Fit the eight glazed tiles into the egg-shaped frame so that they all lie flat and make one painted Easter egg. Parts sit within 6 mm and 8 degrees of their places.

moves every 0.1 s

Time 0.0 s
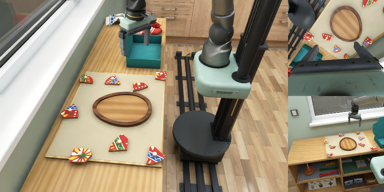C542 R493617445496600500428497431110e571538490

hold
B500505500
B500516500
B500531500
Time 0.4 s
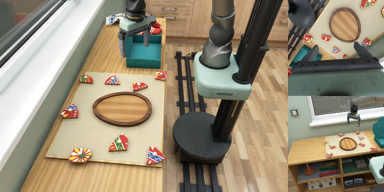C542 R493617441496600500428497431110e571538487

B500544500
B500552500
B500555500
B500552500
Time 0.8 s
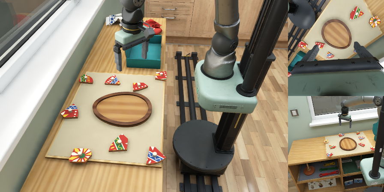C542 R491617420496600500428497431110e569538466

B500544499
B499532499
B499517500
hold
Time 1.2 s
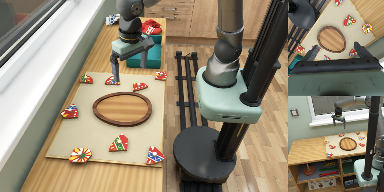C542 R490617405496600500428498431110e568538451

hold
hold
hold
hold
hold
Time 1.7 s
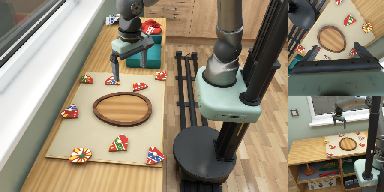C542 R490617406496600500428497431110e568538451

R498502503500503500480
R494504507499508499460
R486509516497519497500
R479514524495529497475
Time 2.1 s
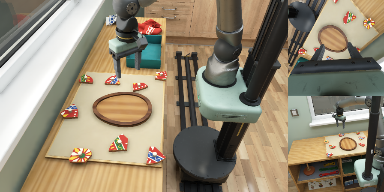C542 R488618408498600499421497438070e565538451

R474518531493536497500
R472520534493540497491
R471522535492541498500
R471522534492540500500
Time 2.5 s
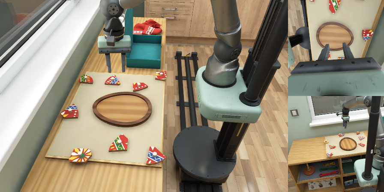C542 R476627422499599489400498491041e558541453

R471521536492540502500
R472523535493541503500
R473523535493541504500
R472523535493540505500e489506499
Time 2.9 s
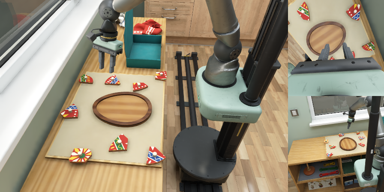C542 R462638439485597481419499559041e553543456

R472523535494540506500
R473524534496541506500
R473525535497541507500
R474526533498540508500
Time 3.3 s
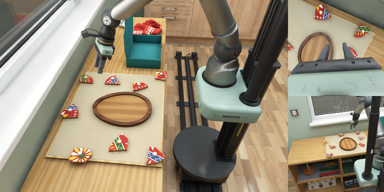C542 R449649455466593490470499595041e546547453

R474527532499540509500
R474528532500540509500
R474529531502539508500
R475529528503536507500
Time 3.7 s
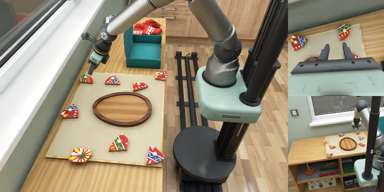C542 R439660469456589511523500597041e535558441

R477530523503527505500
R480528519502517504500
R487520512501508502500e483527489
R494511505e492513496
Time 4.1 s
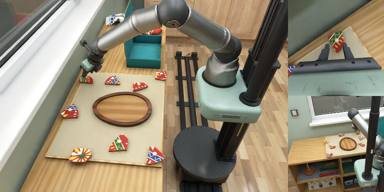C542 R430673479457585530557500582041e525574430

Re497504499
R499501500
hold
hold
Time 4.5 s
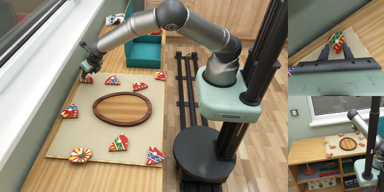C542 R429674479457585530557500582041e524576430

R500501501
R499502503
R496506505
R495510506
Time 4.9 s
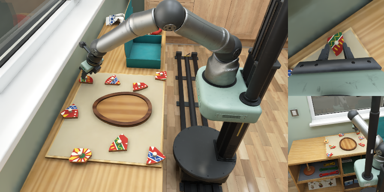C542 R428676481457585530557500582041e522576431

R494513506
R493512505
R495509503
R497505502
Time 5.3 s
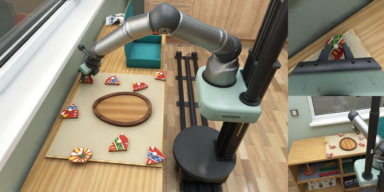C542 R426680483457585530557500582041e519580433

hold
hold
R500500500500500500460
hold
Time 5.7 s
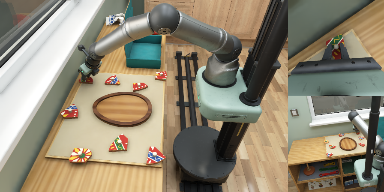C542 R425681483457585530557500582015e519581433

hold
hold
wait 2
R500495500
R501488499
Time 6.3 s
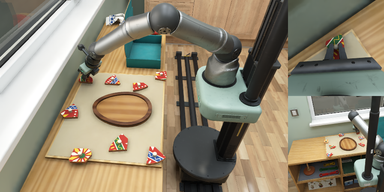C542 R425680483457585530557500582015e519580433

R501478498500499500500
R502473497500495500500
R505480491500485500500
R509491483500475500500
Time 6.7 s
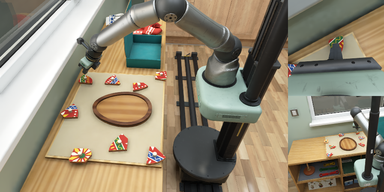C542 R427670479453585522543500590000e523571437

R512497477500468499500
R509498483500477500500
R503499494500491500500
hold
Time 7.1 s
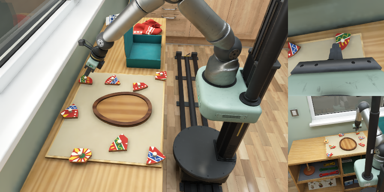C542 R430670474449585509517499599000e527561452

hold
R500500500500500500540
R500500501500502500500
R500501503500505500500
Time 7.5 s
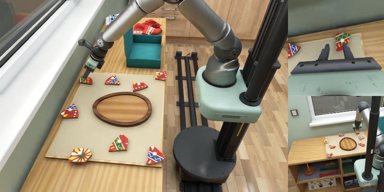C542 R430670474449585510518499598040e527562451

R499503506500512500500
R498505510500518500500
R498506509500519501500
R498506510500517501500
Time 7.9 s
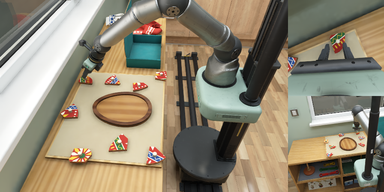C542 R429672478453585523543500590040e525568440

R499505506500511500500
R500503503500505500500
R500501501
hold
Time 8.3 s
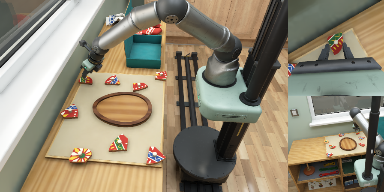C542 R429673479454585526550500587040e524572435

hold
hold
R497507502
R493513504
R491515505
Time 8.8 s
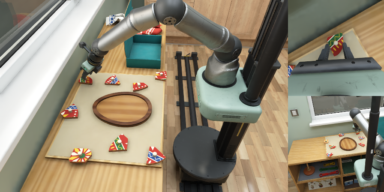C542 R428675480455585526550500587040e522574436

R492513505
R495510503
R498505501
R500502501
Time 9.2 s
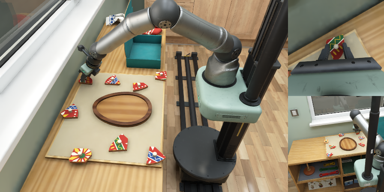C542 R425680481454585526550500587040e519577437

hold
R500500500
R500500500500500500460
hold
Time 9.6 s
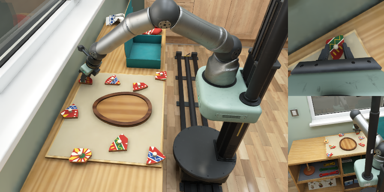C542 R425681482454585526550500587040e519577437

hold
hold
hold
hold
R500494500
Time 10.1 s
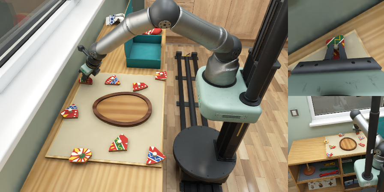C542 R425680482454585526550500587015e519577437

R500487500
R500479499500498500500
R502474496500495500500
R506480490500485500500
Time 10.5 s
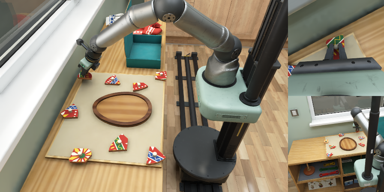C542 R426671480453585523543500590015e522572438

R510491482500474500500
R512497478500467500500
R514498474499462499500
R514498473499461500500
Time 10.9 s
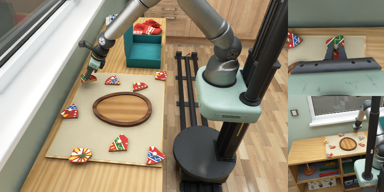C542 R431670472448586501501500600015e528559462

R514498472499460500500
R514498472499460500500e504502551
R514499473499460500500
R515500472499460500500
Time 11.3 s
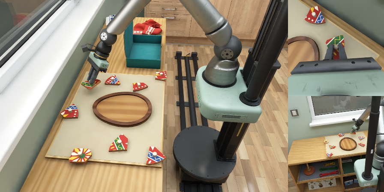C542 R437669460457585471443500582015e530559484

R516501473499461500500
R515500473499461500500
R516500474499461500500
R516501474500461499500
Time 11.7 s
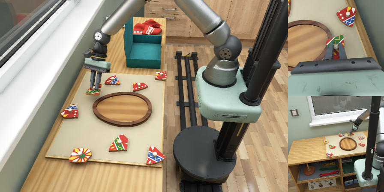C542 R445669446485585450404500528015e526566493

R516501474500461499500
R515501474500461500500
R515500474499462500500
R516500475499462500500
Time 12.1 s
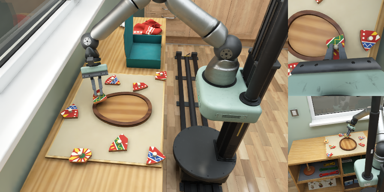C542 R452669435516585450405500469015e518575491

R515501476500462500500
R513503479500468500500
R510507484500476499500
R505509491500487500500
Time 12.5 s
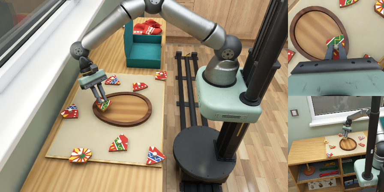C542 R457671427536585461426500433015e511583483

R502510497500495500500
R501507500
R499504500
R499501500
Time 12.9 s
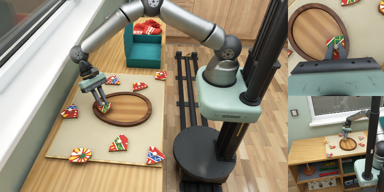C542 R457674426537585463429500430015e510585482

R500500500
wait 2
R500501500
R499503500
R499505500
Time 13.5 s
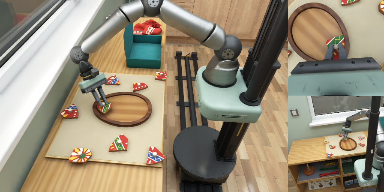C542 R457675426537585463429500430015e510586482

R500506500
R499506500
R498506500
R499504499
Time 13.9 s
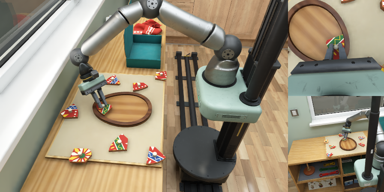C542 R457678426537585463429500430015e509588482

R500502499
R500501500
hold
hold
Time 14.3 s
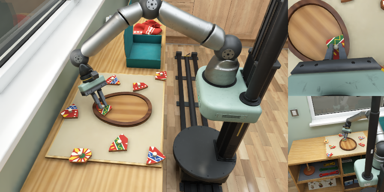C542 R457678426537585463429500430015e508588481

R500501500500501500515
hold
hold
hold
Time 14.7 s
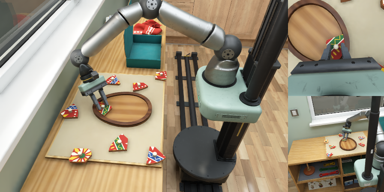C542 R457679426537585462428500430030e509588482

R500497500
R500494500
R501489498500502501510
R503484495501505501500
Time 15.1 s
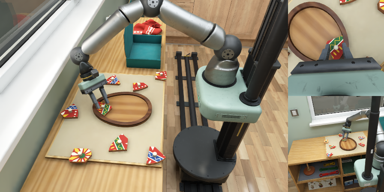C542 R457675425535585462427500432040e510586482

R507484487501514501500e514474497
R512490476502525501500
R516495469503533501500
R518498467504536502500
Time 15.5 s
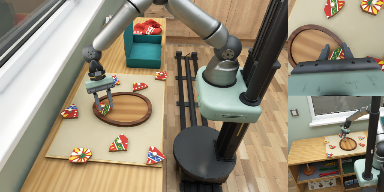C542 R463671414516587454406500467040e517572479

R518500466505537501500
R518500465504538500500
R517500466504538500500
R517500467504537500500
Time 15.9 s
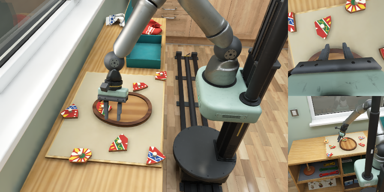C542 R471671399490590458403500524040e529558465

R517501467504536499500
R516501469504534498500e529487445
R515501471503532498500e528493448
R513503475503529498500e528498450
